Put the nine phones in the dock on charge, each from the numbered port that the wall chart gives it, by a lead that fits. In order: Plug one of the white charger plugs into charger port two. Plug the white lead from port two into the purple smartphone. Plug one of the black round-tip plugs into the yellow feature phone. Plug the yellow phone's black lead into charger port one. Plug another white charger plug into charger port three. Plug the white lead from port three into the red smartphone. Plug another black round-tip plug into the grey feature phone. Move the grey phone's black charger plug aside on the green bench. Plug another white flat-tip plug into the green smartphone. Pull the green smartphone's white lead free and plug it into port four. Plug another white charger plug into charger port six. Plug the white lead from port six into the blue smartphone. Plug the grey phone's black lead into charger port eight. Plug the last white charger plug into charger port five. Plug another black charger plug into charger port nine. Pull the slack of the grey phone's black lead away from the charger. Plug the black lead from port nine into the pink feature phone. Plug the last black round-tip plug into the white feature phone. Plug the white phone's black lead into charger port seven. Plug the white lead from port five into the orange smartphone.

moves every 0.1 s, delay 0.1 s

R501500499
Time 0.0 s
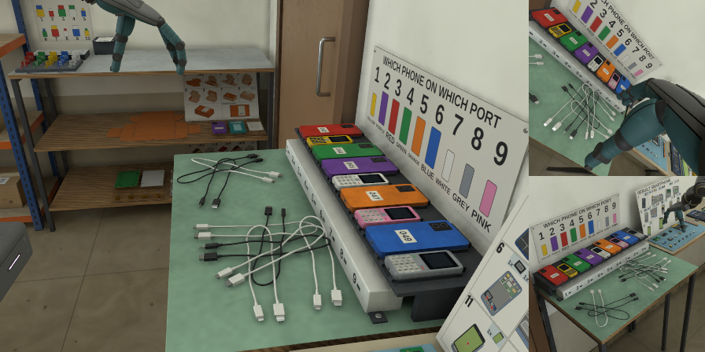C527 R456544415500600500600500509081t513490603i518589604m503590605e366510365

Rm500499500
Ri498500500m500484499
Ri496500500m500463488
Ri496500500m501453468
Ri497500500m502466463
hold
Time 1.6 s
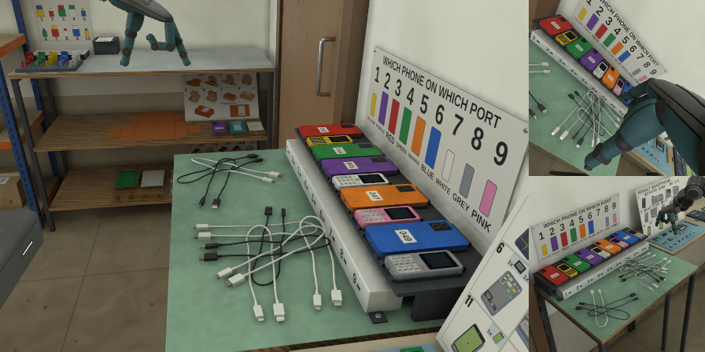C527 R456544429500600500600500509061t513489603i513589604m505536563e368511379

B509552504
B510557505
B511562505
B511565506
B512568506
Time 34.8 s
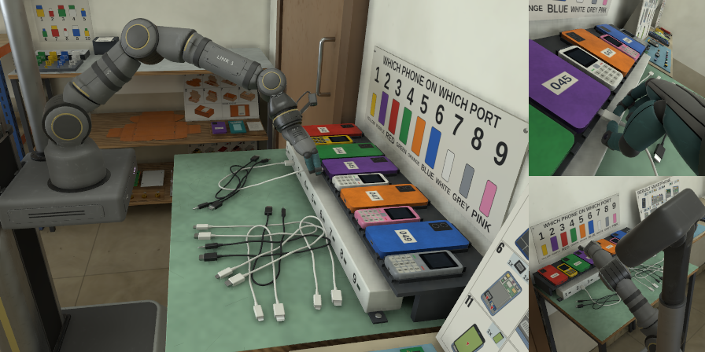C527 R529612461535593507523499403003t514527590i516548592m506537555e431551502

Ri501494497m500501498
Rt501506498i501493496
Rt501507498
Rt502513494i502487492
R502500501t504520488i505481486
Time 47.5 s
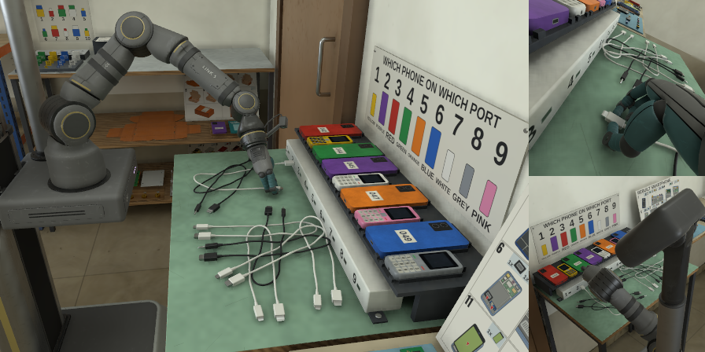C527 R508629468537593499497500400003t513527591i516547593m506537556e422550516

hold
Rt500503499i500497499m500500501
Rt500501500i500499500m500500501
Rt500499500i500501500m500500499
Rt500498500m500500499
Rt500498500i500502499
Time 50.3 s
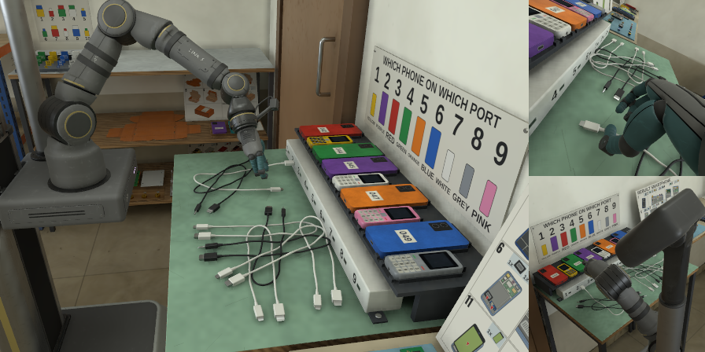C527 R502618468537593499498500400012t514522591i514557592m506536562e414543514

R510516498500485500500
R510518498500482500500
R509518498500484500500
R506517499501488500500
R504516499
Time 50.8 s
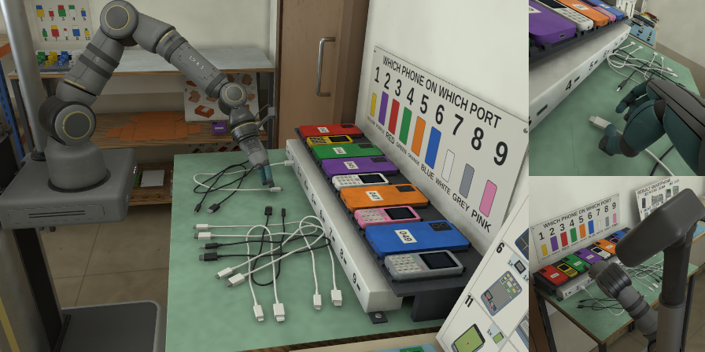C527 R505625468537593506518500402012t514522591i514557592m506536562e417543512

R502515499
R501511499500499500500
hold
hold
Rt500502500i500497500
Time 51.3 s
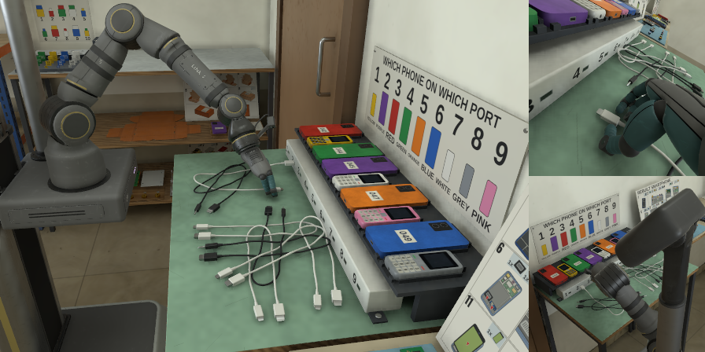C527 R506629468536593508522500402012t514522591i514557592m506536562e419545512

Rt501504500i501495500
Ri501495500
Rt500503500i500495500
Rt500503500i501495500
Ri501495500
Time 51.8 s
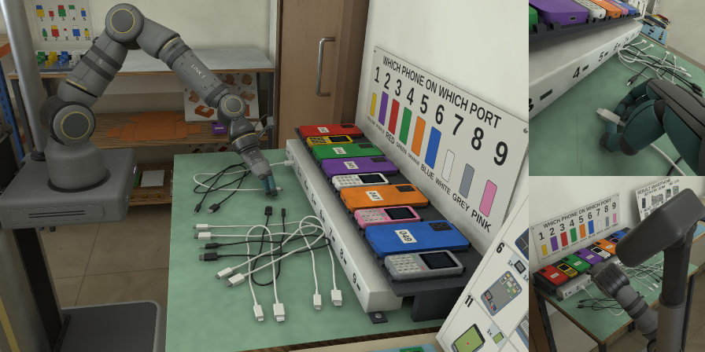C527 R506630468536593508522500402005t515526591i515550592m506536562e419545512

Rt499501500
Rt500500499i500498499
Rt500502498i500497497m500500497
hold
Rt500503499i500497499
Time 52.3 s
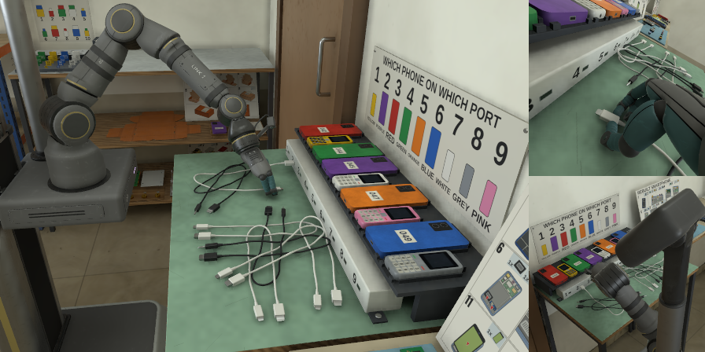C527 R506630468536593508522500402003t515526590i515547591m506537560e419545512

Ri500498500m500500497
hold
hold
R501488498i501497499
R502476496500501500500t501505498i501495497m500500499
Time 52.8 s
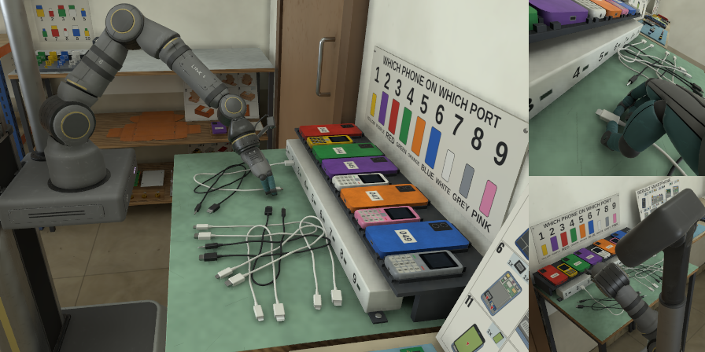C527 R506630468536593508522500402003t515526590i515548592m506537557e419545512

R507464488500504500500t501506498i501494497m500500498
R511460480500507501500m500500497
R517463474499509502500
R522469475499509502500m500501498
R525480483
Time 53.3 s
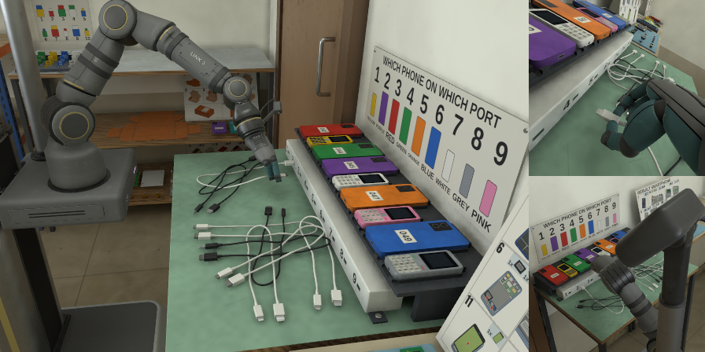C527 R510616462536593505514500401002t515527590i515547592m506537554e419543507

R525490491500504500500t501507497i502493496
R519496497t501508497i502492496
Rt501510496i501491495
R504500500t501508497i500492496
Rt501506498i501494497m500500499
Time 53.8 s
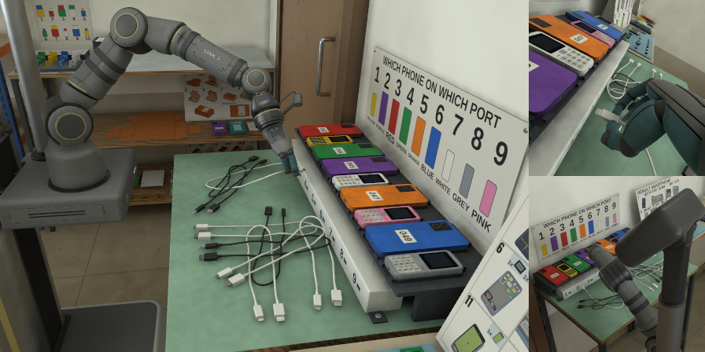C527 R518612459535594503510500400003t515527590i516547592m506538553e424546505

Ri501494497
hold
hold
hold
R506499500500499501500
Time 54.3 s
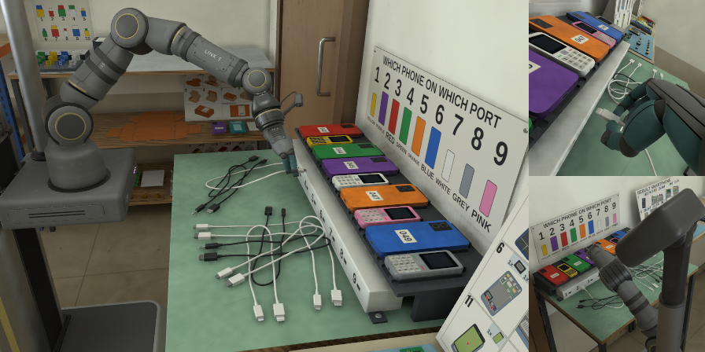C527 R518612459536593503510500400003t515527590i515547592m506538552e424546505

R512499501
R517500502499498501500
R519501503499498501500
R519500503499497501500
R518500503
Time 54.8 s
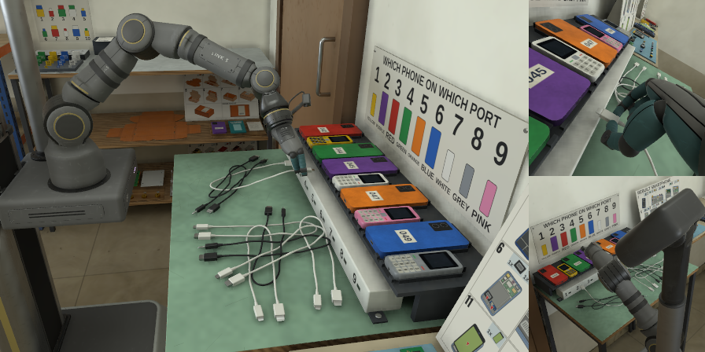C527 R524612460534594503512499401003t515527590i515547592m506538552e429550504

R515500503
R512500502500499500500
R509500501
R507500501
R505500501
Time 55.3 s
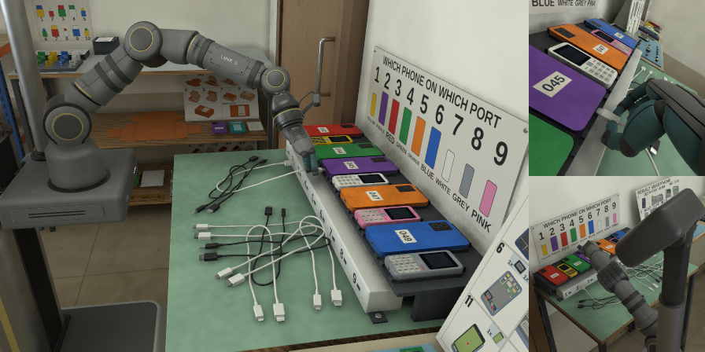C527 R529612461533594503513499401003t515527590i515547592m506538552e432554503

hold
Rt501507497i501493496
Rt502508497i502492495
Rt502509496i502491494
Rt502511496i502490494
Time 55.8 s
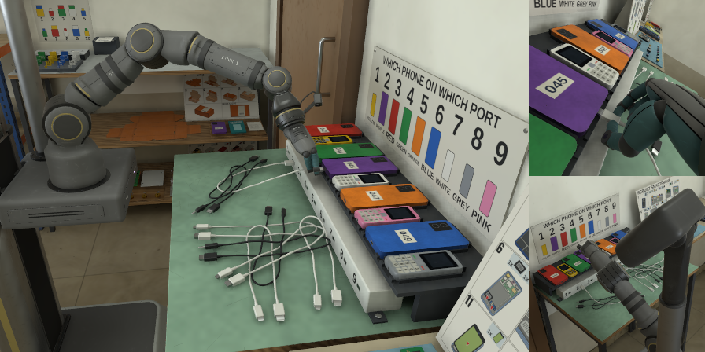C527 R529612461534594503513499401003t515527590i516547592m506538552e433554503

Rt502512495i502488493
Rt502512494i502488492
hold
Rt503516492i503484489m500500501
Rt504522486i505479483
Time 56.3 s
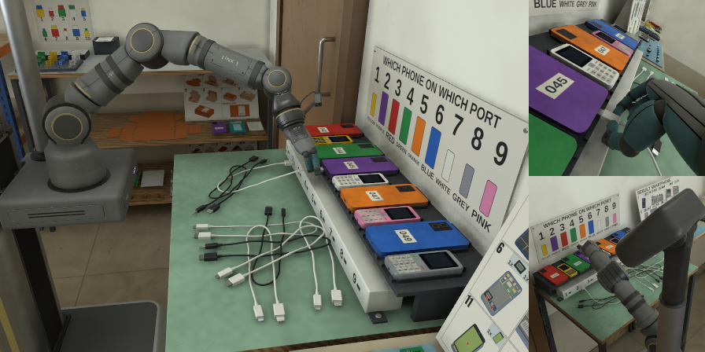C527 R529612461534594503513499401002t515528590i516547592m506538552e433554503

hold
R502500501t504523485i505478482
R502500501i505479483
R503500501
R504500501
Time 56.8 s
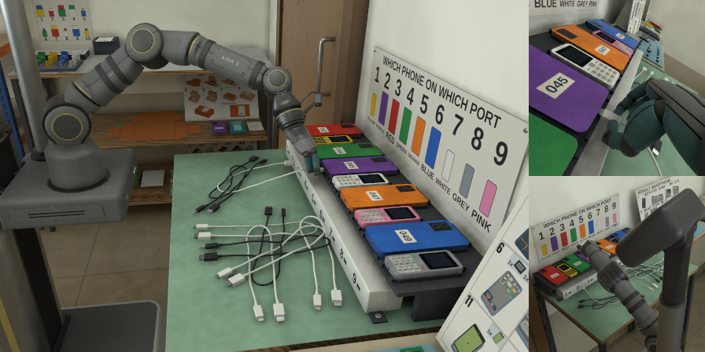C527 R529613461533594503513499401001t514528590i516546591m506538553e433554503

R504500502
R504500502
R504500502
hold
R504500501
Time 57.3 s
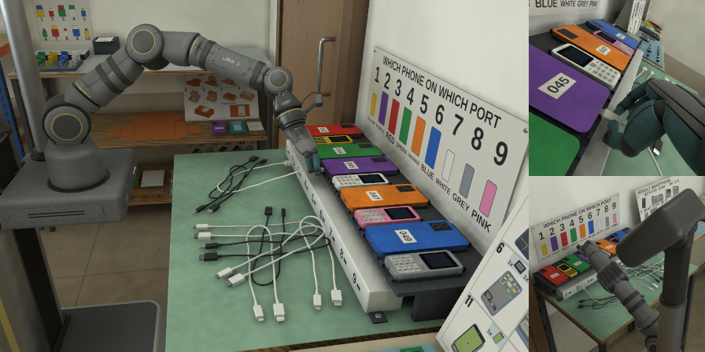C527 R530613461533594503513499401001t514529590i516546591m506538553e433555503

hold
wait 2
R505499502
hold
R506500502
R507500503
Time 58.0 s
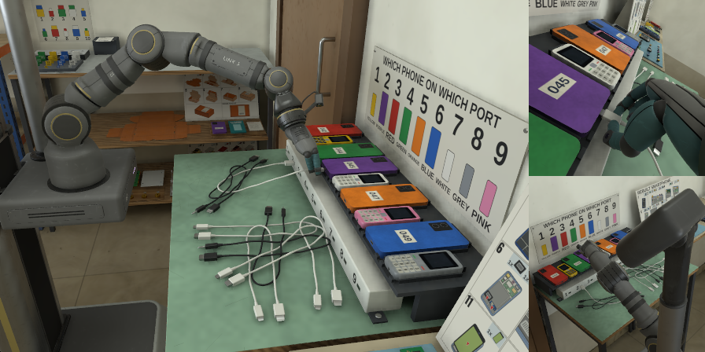C527 R530613461533594503513499401001t513529590i516547592m506538553e433555503

hold
R508500503
R508500503
R508500503
hold
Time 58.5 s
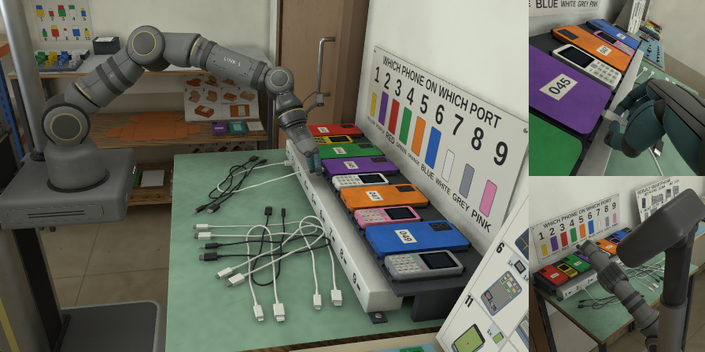C527 R530613461533594503513499401001t512529590i516547592m506538553e434556502

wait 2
R506500503
R506501504
R505501504
R505502504
hold
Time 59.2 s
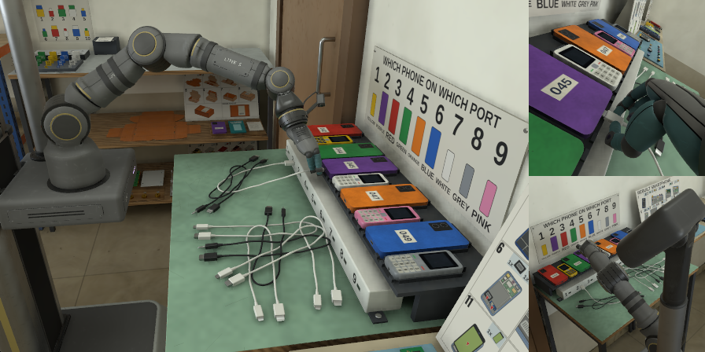C527 R530613461533594503513499401000t511529590i516547592m506538553e434556503

hold
R506501503
hold
hold
hold
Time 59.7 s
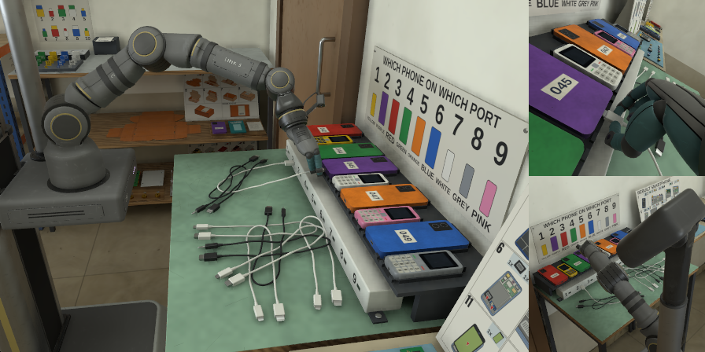C527 R531613461534594503513499401000t511529590i516547592m506538553e434556502

R504499503t506519489i504481487m500500499
R502499501t505516491i503484489
Rt505514492i503485490
R502501501t505512493i503486491
R502501502t504511494i502487492
R502499503t504511495i502488493
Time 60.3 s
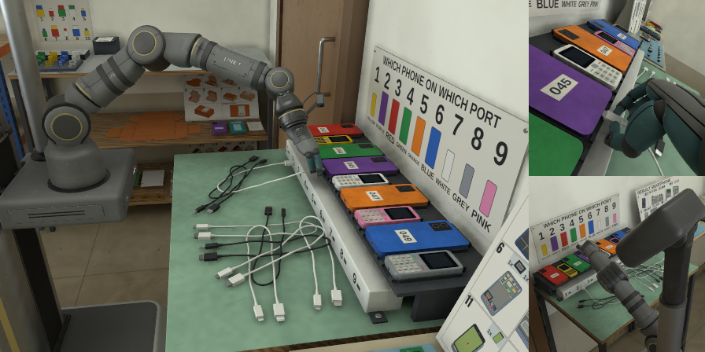C527 R530613461534594503513499401001t512528590i516546592m506538552e434555503

R503498503t504511495i502489494
R503498502t504510496
R504499501
R504501500t503510496
R504502501i502490494
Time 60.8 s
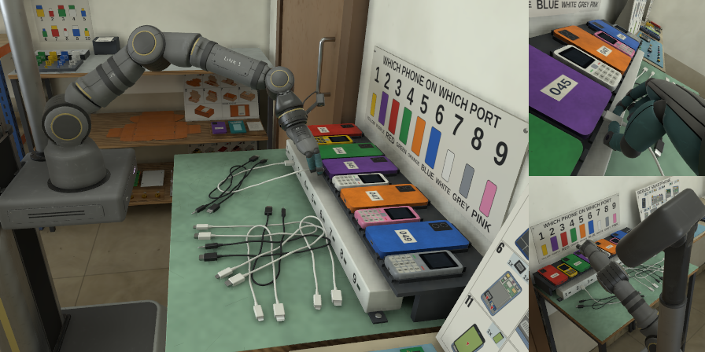C527 R530613461533594503513499401002t512528590i516547592m506538552e434555502

R504502502
R504501503
R504500504
R504498503t503509496
hold
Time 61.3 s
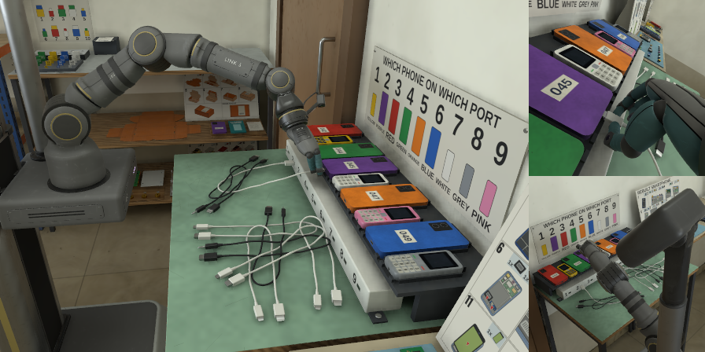C527 R531613461534594503513499401002t512528590i515547592m506538552e434556502

R504499501
R504501501
R504502501
R504502502
R504501503
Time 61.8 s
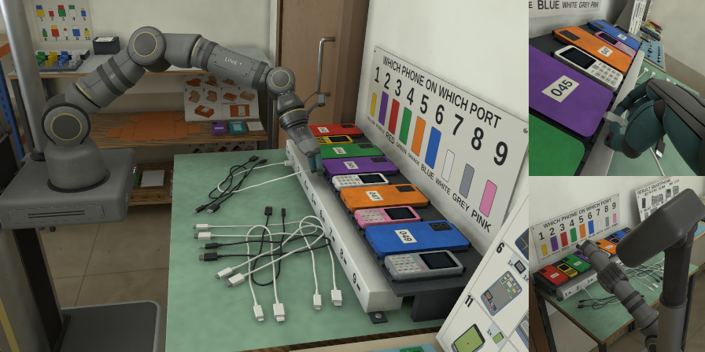C527 R531613461534594503513499401002t511528590i515547592m506538552e434556502

R504500503
hold
hold
hold
R502500501t504511495i502488493
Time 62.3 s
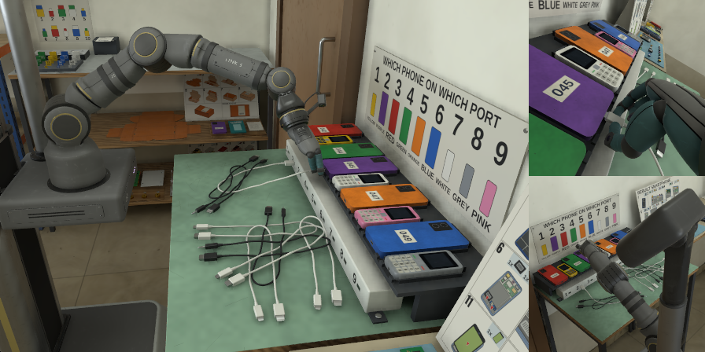C527 R531613461534594503513499401002t511528590i515547592m506538552e434556502

R500500500t503509497i502491495
Rt501503499i500497498
R501499500t500499500i499500500
Rt500498500i498501500
Rt500498500i499501500
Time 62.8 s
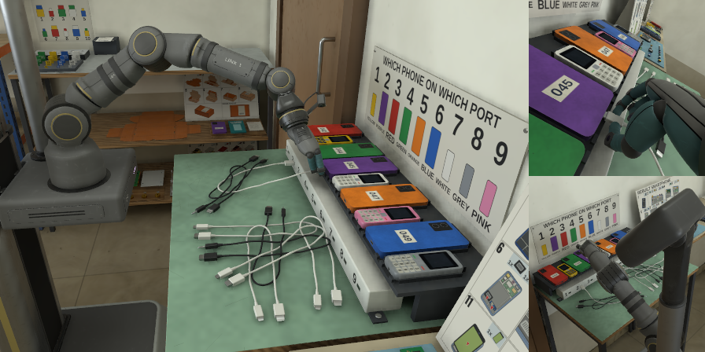C527 R531613461534594503513499401003t511527590i516548593m506538552e434556502

R500500500t500497500i499502500
Rt500495500i499507499m500500502
Rt502496500i499507499m500499505
Rt503499500i500505499m500498506
Rt503502501i500501500m500499506
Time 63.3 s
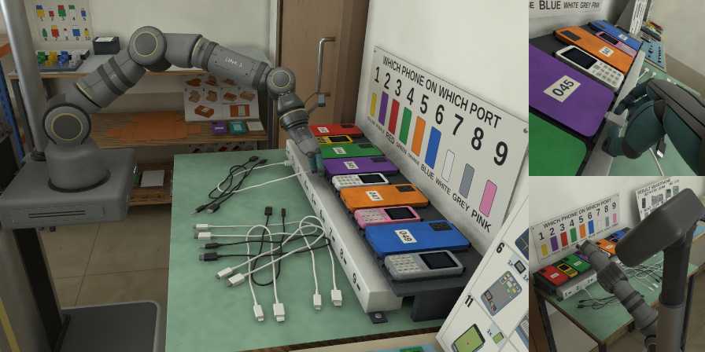C527 R531613461534594503514499401012t512522590i514555592m506537556e434556502

Rm499500505
R497500499500499500500
R494500499500498499500
R490500498501497498500
R488500498501497498500t500502500i500497500m500500501
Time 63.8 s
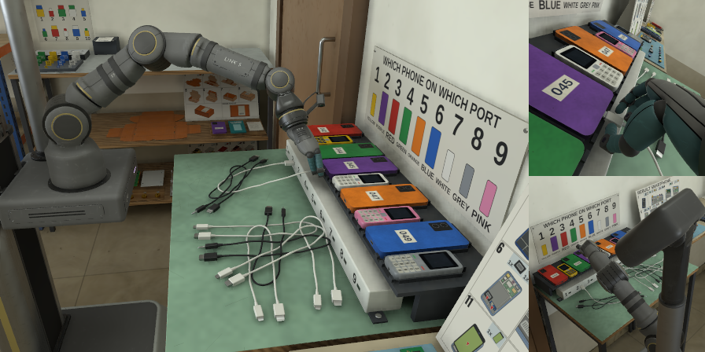C527 R530613461534594504515499401010t514524591i515555592m505536561e432554503

R488500498502498498500t501504500i501495500
R490500499501498498500i501495500
R493500499i500495500
Rt500502500i500495500
Ri501495500
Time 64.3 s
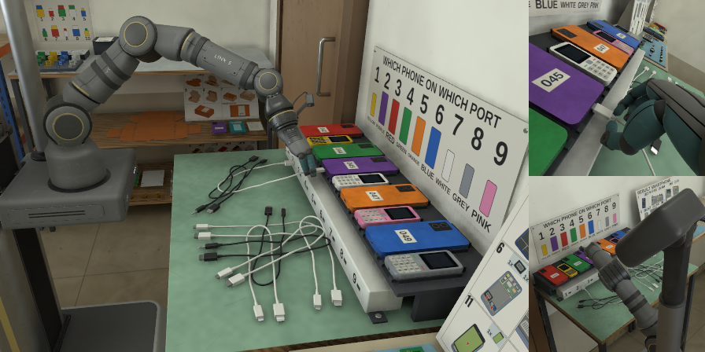C527 R526613460537593506518499402003t515528591i515549592m505536562e429550503

Rt500503499i501494499
R501499500t500504499i501495499
R503499501t500504500
R504499502t500501499i500498499
R505499502t501506497i501493496m500500498
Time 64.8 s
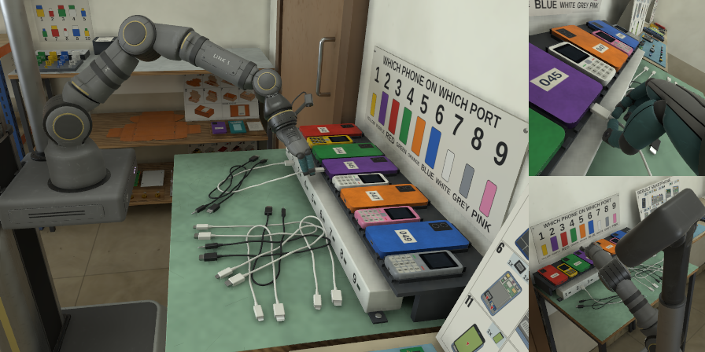C527 R526613461537593506518499402000t514531591i516544592m505536562e429550503

R506499501t501506496m500500497
R507499500t501503498i501495497
R509500501501499499500t501504498m500500498
R508500502i501494497m500500498
R507500503t501505498
